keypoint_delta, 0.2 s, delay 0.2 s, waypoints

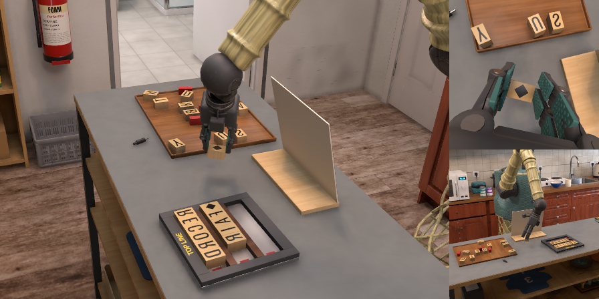R 12 655 1164, 0 90 43, 99 5 -11, 41. Base. Camera 752, 2 51 86, 100 -4 0

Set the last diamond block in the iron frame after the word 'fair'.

R534500382482499484462501508 B500500500
